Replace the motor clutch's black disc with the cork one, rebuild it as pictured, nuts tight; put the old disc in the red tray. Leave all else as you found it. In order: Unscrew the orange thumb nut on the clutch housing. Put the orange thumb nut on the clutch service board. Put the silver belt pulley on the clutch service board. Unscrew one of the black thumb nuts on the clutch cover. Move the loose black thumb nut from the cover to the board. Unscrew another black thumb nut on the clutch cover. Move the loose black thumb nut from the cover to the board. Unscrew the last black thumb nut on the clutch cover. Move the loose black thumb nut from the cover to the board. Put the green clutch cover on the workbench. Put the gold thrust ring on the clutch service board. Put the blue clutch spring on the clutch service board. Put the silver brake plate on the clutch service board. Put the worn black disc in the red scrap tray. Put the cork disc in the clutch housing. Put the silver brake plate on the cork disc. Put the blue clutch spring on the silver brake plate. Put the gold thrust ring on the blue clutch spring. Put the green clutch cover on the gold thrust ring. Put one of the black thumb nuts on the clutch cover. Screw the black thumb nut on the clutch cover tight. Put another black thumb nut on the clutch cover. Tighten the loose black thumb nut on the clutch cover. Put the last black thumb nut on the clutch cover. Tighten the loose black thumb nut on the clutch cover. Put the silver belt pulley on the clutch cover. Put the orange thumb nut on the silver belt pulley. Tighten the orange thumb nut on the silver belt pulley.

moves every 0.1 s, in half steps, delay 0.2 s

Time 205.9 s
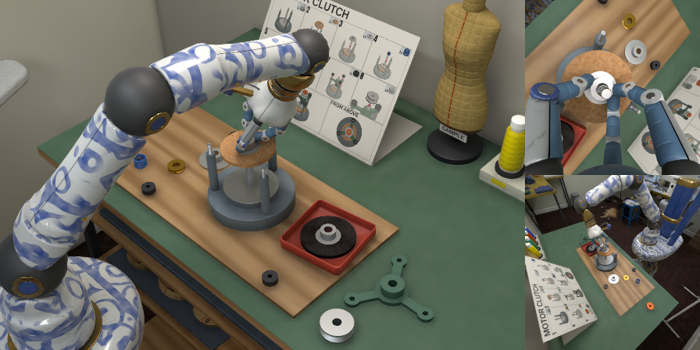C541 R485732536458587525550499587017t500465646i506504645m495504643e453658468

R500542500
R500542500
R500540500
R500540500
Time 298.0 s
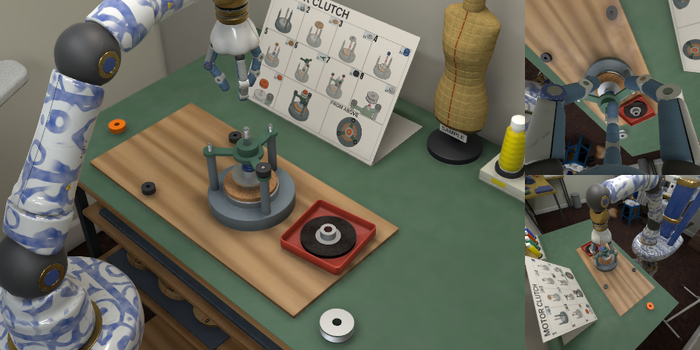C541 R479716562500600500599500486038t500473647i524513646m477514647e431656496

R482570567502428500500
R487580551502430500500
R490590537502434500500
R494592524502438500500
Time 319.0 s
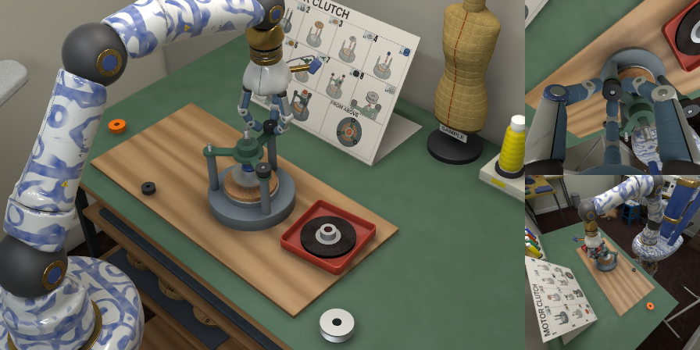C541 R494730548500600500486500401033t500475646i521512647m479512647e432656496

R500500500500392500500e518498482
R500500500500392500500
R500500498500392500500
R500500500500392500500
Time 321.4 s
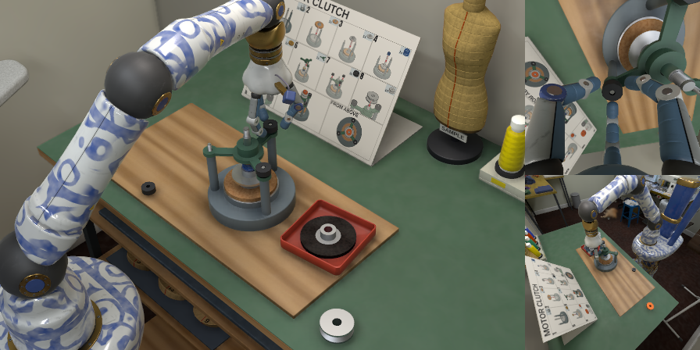C541 R494730547500600500403500477035t500474647i522513647m478513647e451660479

R500500500500476500500t500506500i495497500m504497500
Rt500506500i495497500m504497500
Rt500503499i497498499m502499499
R500500500t500506497i492496496m506497497
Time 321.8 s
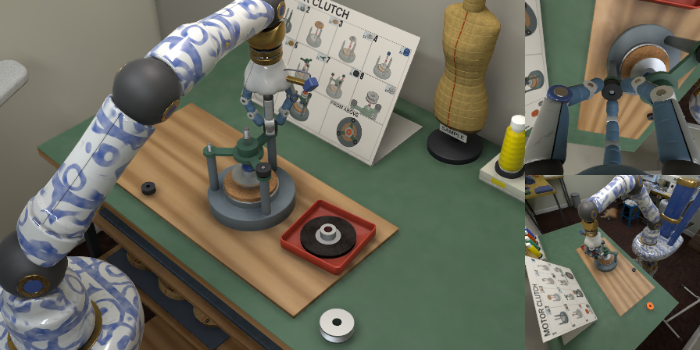C541 R495730547500600500414500449026t500479648i518510648m481510647e453661479

Rt500510495i488493493m511494494
Rt500512494i486492492m513493493
Rt500511495
R500498500500522500500i487492493m512493494
R500498500500564500500
R498498500500596500500
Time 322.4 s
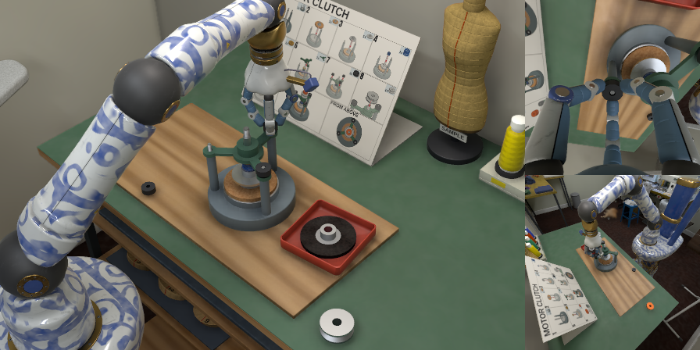C541 R495730547500600500413500452023t500480647i517510647m483510646e452660479

R500500500500608500500
R500500500500608500500
R500498500500608500500
R500498500500610502500
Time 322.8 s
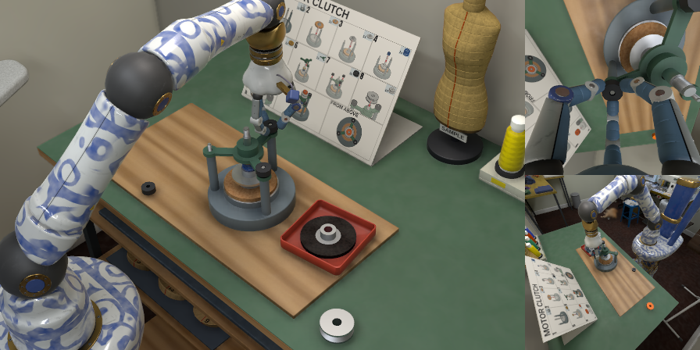C541 R495730547500600500405500531024t500480647i517510647m483511646e448658481

R500498500500608502500
R500500500500608500500
R500500500500608500500
R500498500500608500500
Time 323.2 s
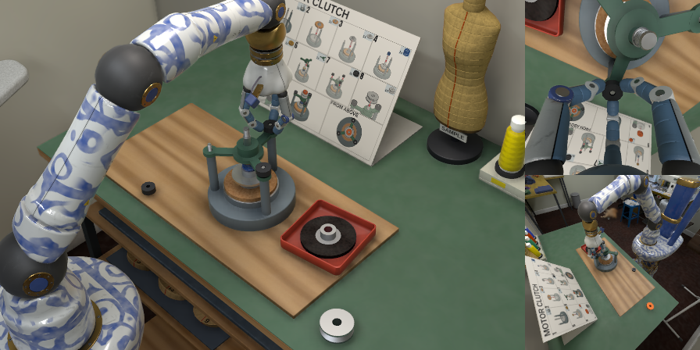C541 R494730547500600500450500587024t500480647i517510647m483511646e444657484

R500498500500608502500e491498509
R500500500500608502500
R500500500500608500500
R500498500500608500500i486493493m511491494
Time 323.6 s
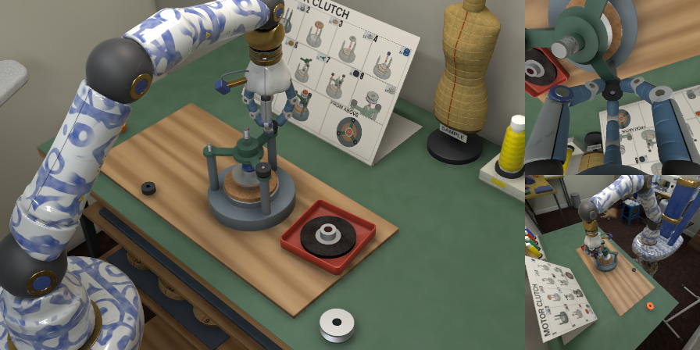C541 R494730548500600501530500595024t500480647i517510647m483511646e442656486

R500500500500608502500
R500500500500608502500
R500498500500610500500
R500498500500608500500
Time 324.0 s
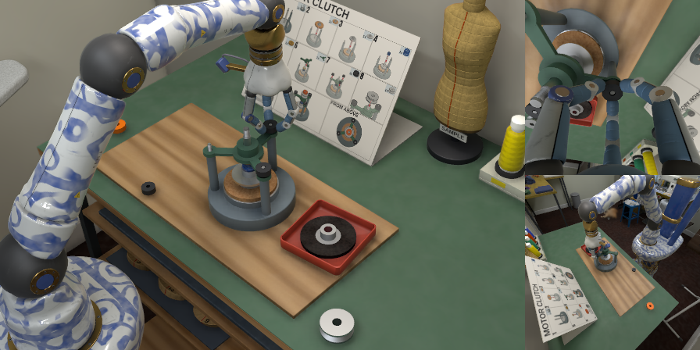C541 R494730548500600501591500542024t500480647i517510647m482510646e439656489

R500500500500608500500
R500500498500608500500
R500498498500608500500
R500500500500608502500
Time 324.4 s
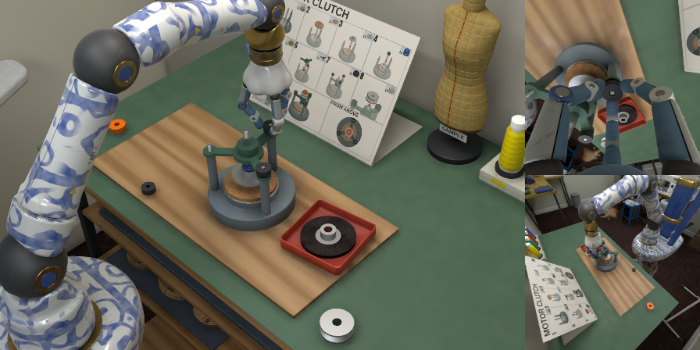C541 R494730548500600501592500461024t500480647i516510647m482510646e436655492

R500500500500608502500
R500500500500608500500
R500500500500610500500i487492493m512493494
R500498500500608500500t500506498i493495497m507496498e493502509
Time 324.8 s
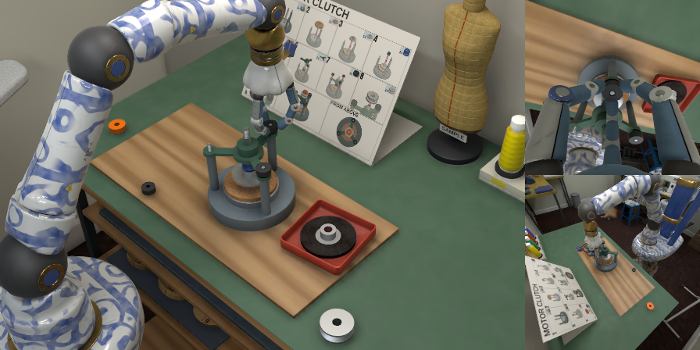C541 R495730548500600501533501406024t500480647i516510647m482510646e433656495

R500500500498606500500t500501500i499500500m501500500
R500500500500586500500t500499500i501501500m499500500
R500500500500542500500t500498500i501501500m499500500
R500500500500488500500t500498499i501501499m498500499
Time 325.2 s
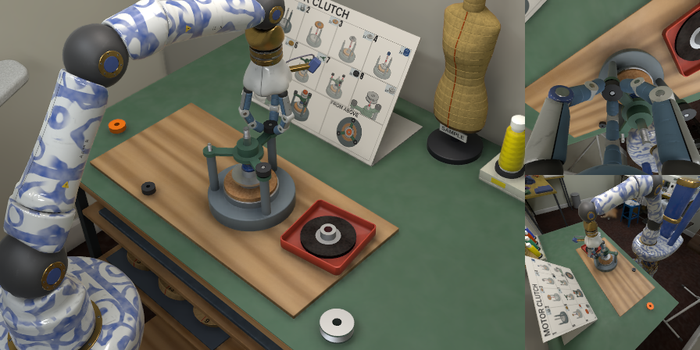C541 R495730548500600500449500414026t500479647i518511647m482511647e431656497

R500500500500434500500t500497500i502501500m498500500
R500500498500402500500t500495500i506503500m495503500
R500498500500394500500i505502500
R500498500500394500500m498502500
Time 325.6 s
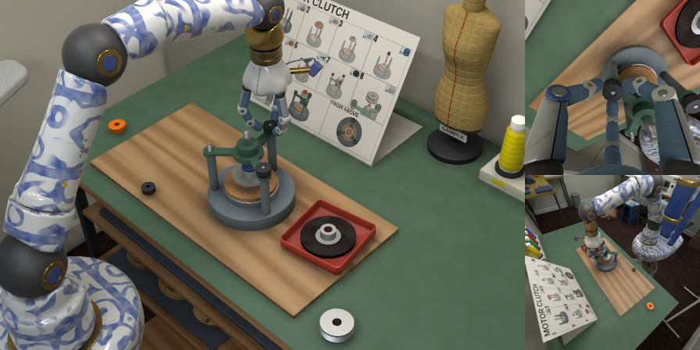C541 R495730547500600500476500403030t500477647i519512647m480511646e432656496

R500500500500392500500i501500500
R500500500500390500500
R500500500500392500500
R500500500502392500500
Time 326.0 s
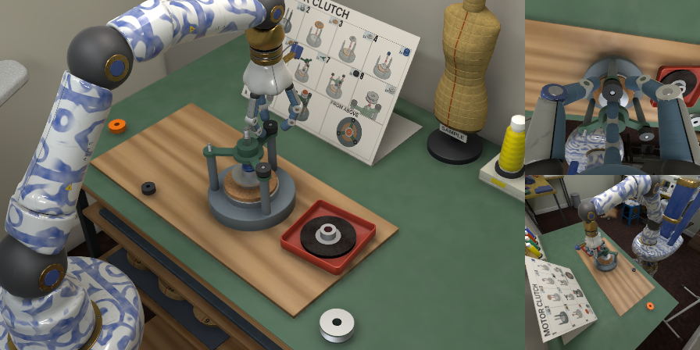C541 R495730548500600500555500416038t500473647i524514647m477514647e435656494

R500500500502392500500
R500498498500392498500
R500500500500392498500
R500500500500392500500
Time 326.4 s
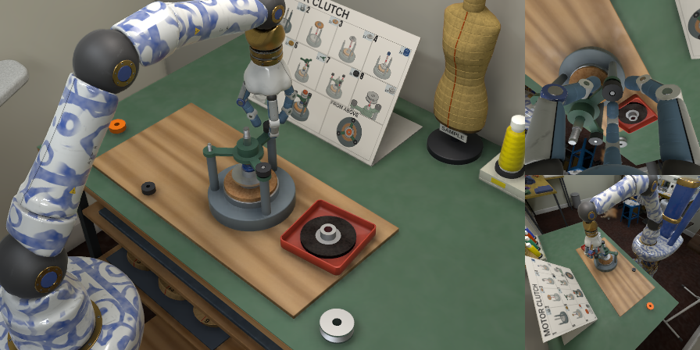C541 R495730548500600500600500495038t500473647i524513647m477514647e437656491

R500500500500392500500
R500500500500392500500
R500500500500392500500
R500500500500392500500
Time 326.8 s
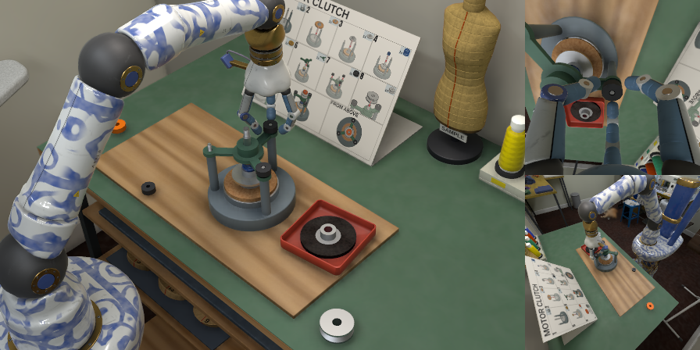C541 R495730548500600500571500570038t500473647i524513647m477514647e440656488

R500498500500392500500e518502484
R500498498500394498500
R500500498500394498500
R498500500500392500500
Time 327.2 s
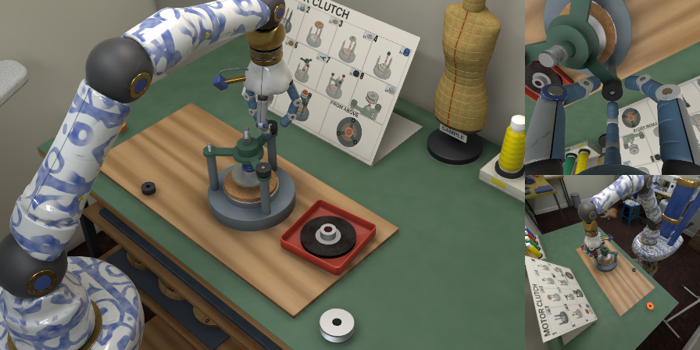C541 R495730547500600500496500600038t500473647i524513647m477514647e444656485

R500500500500392500500
R500500500500392500500
R500500500500392500500
R500500500500392498500
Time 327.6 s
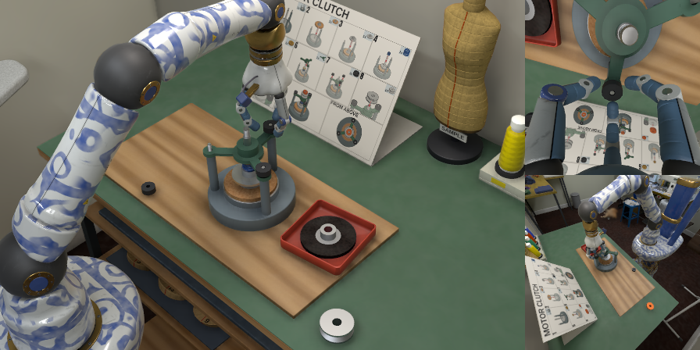C541 R494730547500600500431500572038t500473647i524513647m477514647e447658482

R500500500500392498500
R500498500500392500500t500506500i495497500m504497500
R500500500500392500500e522514484
R500500500500414500500t500506500i495497500m504497500
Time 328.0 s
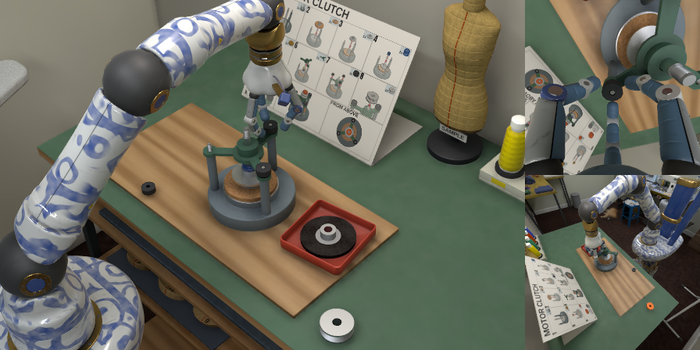C541 R494730548500600500400500497038t500473647i523513647m477514647e450659480

R500498500500458500500t500506500i495497500m504497500
Rt500501500i495497500m504498500
Ri499499499m502499500
R500500500500500500500t500506498i494497497m505498498
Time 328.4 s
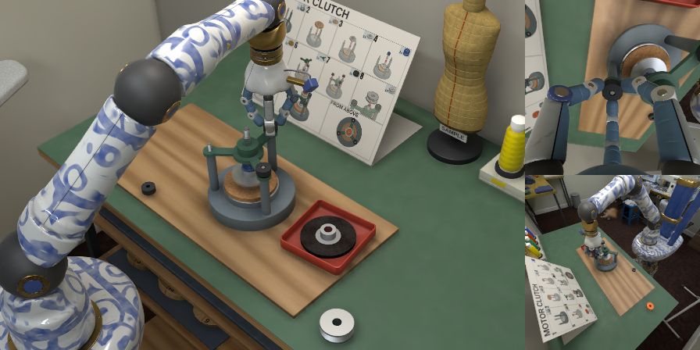C541 R495730548500600500414500450026t500480648i518510647m481511647e453661478

Rt500510495i490494494m509495495
Rt500513494i486492493m513493493
R498500500502518500500i486491493m513492493
R498500500500558500500i486491493m513492493
R498498500500588500500
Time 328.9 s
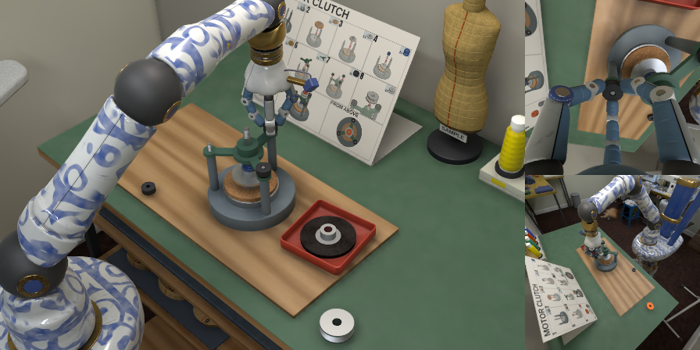C541 R495730548500600501408500460023t500481647i517509647m483510646e452661478

R500498500500596500500t500512495i485492493
R500500500500598502500
R500500500500598502500
R498498500500598500500
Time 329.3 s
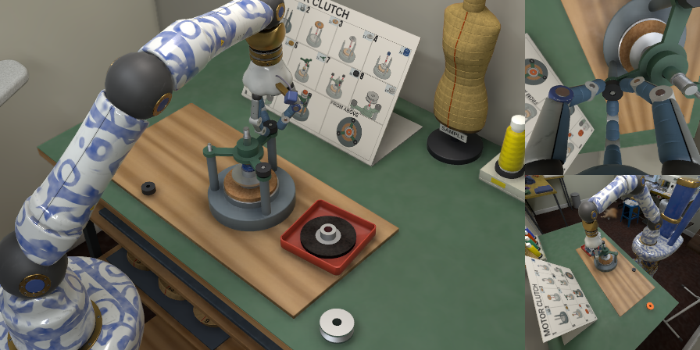C541 R495730548500600500403500523023t500481647i517509647m483510646e449659481

R498498500500598500500
R500500500500598500500
R500500500500596500500
R500500500500598502500
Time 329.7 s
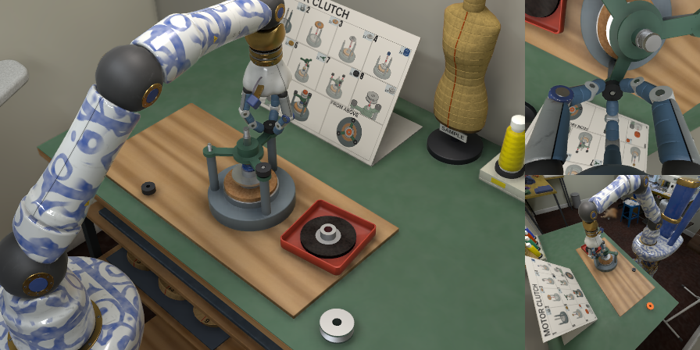C541 R495730547500600500445500583023t500481647i517509647m483510646e445657483

R500500500500598502500
R500498500500598500500
R500498500500598500500
R500500500500596500500
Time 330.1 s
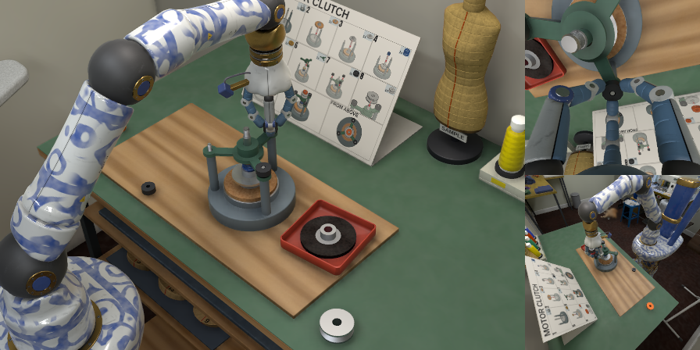C541 R494730547500600500517500599023t500481647i517509647m483510646e442656486

R500500500500598500500
R500500500500598502500
R500500500500596502500
R500500500500590500500
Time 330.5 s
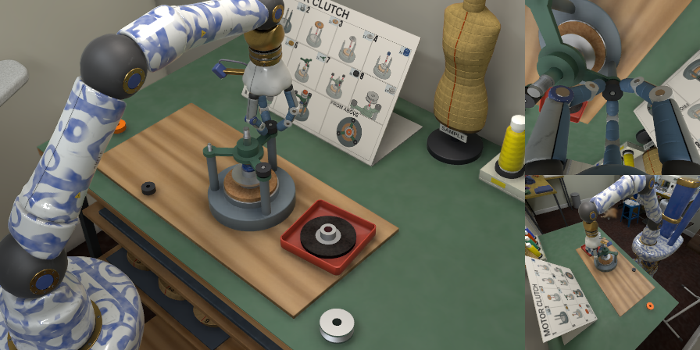C541 R494730548500600500579500561023t500481647i517510647m483510646e440656489

R500500500500574500500
R500500500500560500500e498500502
R500500500500556500500i485492492m512491493
R500500498500556500500
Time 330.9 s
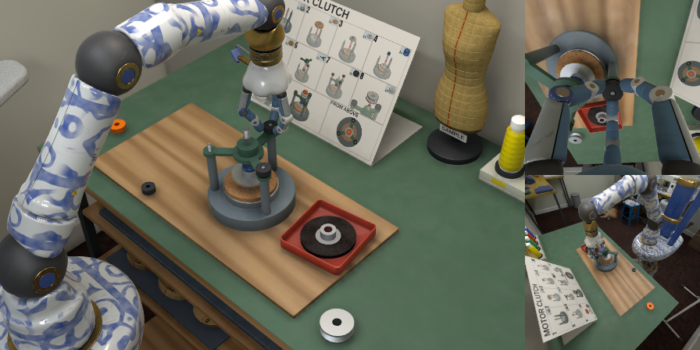C541 R494730548500600500600500501023t500481647i517510647m483510646e438656490

R500500500500556500500
R500498500500556500500
R500498500500556500500
R500500500500558500500
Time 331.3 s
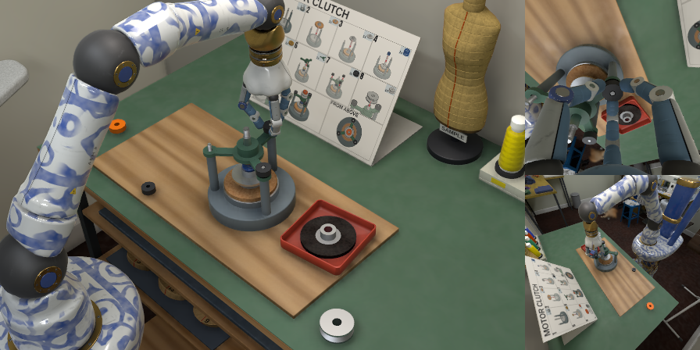C541 R494730548500600500593500464023t500481647i517509647m483510646e437656491

R500500500500558500500
R500498500500556500500i484494492m511489494
R500498500500556500500
R502500500500550500500i483496492m509488494
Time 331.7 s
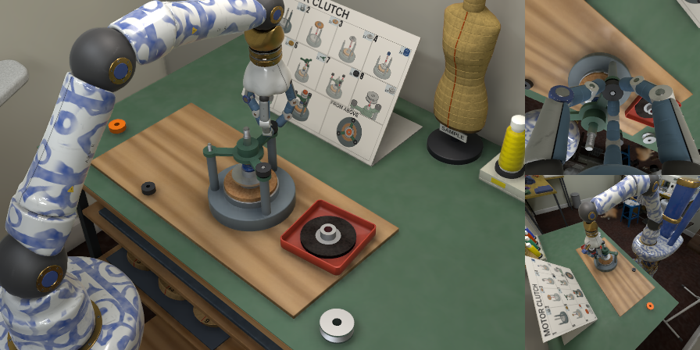C541 R494730548500600500569500428024t500481647i519508647m484512646e435656493

R500500500500490500500
Ri481498492m508485494
hold
hold
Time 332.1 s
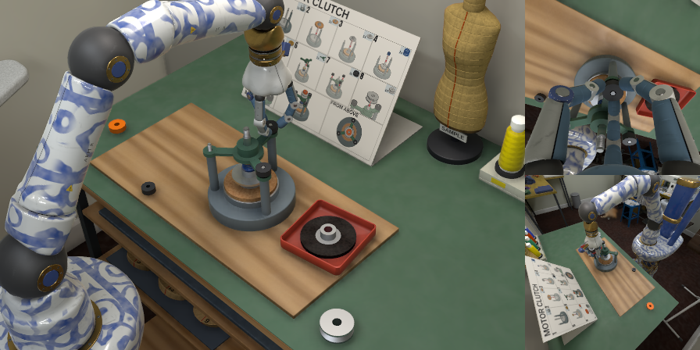C541 R494730548500600501565500424024t500481647i518508647m483511646e435656493

hold
R500500498500516500500
R500500498500530500500
R500500498500534502500
R500500498500534502500
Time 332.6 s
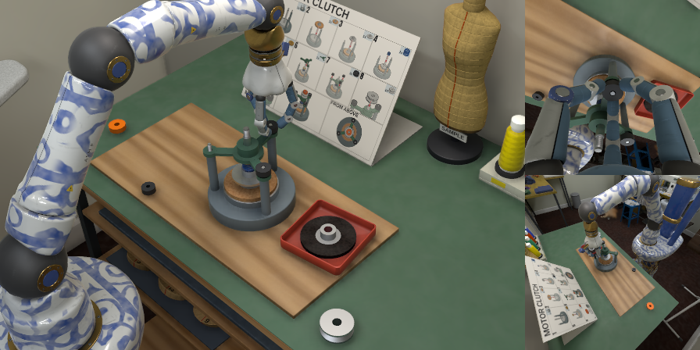C541 R494730548500600500557500418024t500480647i518508647m484512646e434656493

R500500498498522500500i481499492m508484493
Ri481501493m507483493
Rt501512495i480502493
hold
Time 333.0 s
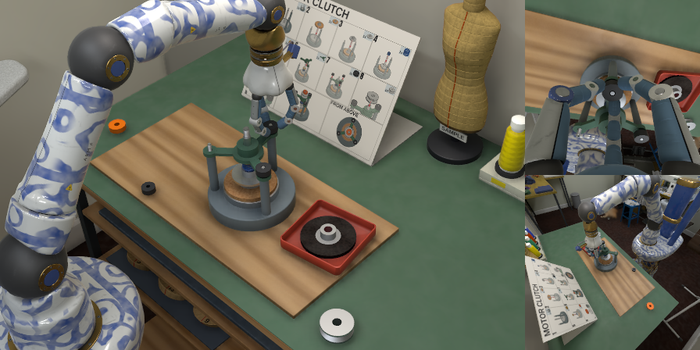C541 R494731548500600500543500410024t500481647i519506646m484512646e434656494

Rt501509496i486498494m509491495
R500498498500500500500t500503499i495501499m504498499
Rt500499500i501500500m501503500
Rt500498500i501501500m500503500
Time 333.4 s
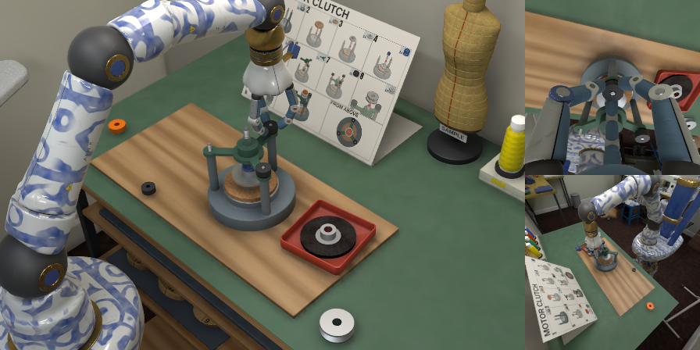C541 R494730548500600500544500410025t500480647i520506647m482511647e434656494

Rt500498500m499503500
Rt500498500i501502500m499502500
Rt500494500i504505500m495503500
Ri503506500m496501500
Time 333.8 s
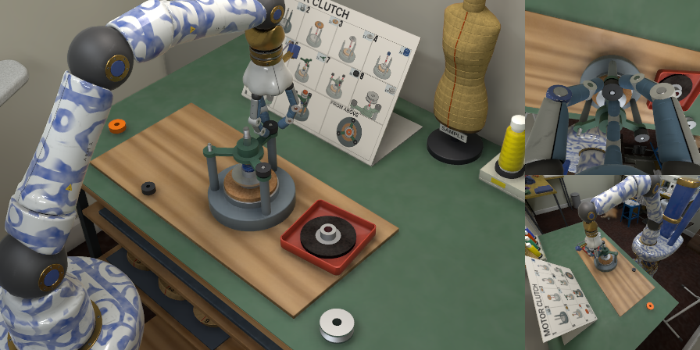C541 R495730547500600500543500410029t500477647i521506647m482514647e434656494

R498496500i502505500m496500500
R498482500500498500500t500499500i500503500m498499500
R496462500500494500500
R484438498500476500500
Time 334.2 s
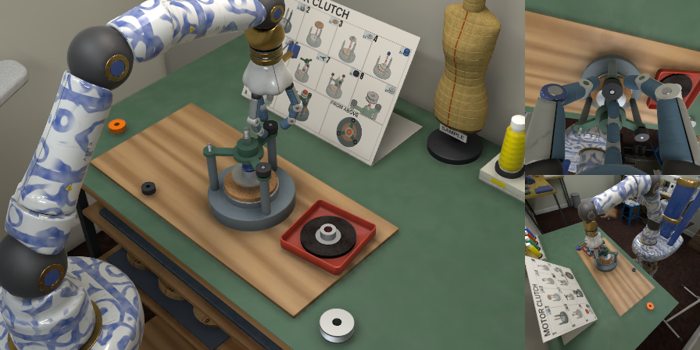C541 R494729547500600500544500410038t500472647i524512647m477514647e434656494

R464424497500458500500i500501500
R434440494500446500500
R408464491500438500500
R396482490500434500500
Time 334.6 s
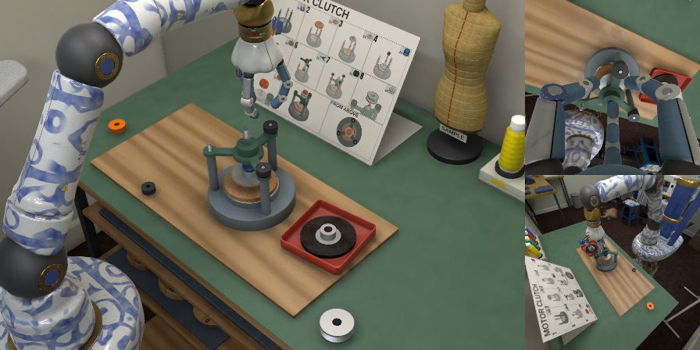C541 R486715547500600500567500426039t500472647i524513647m477514647e428651489

R392496490500430500500
R392504490500424502500
R392508490498422502500
R396520492498422502500
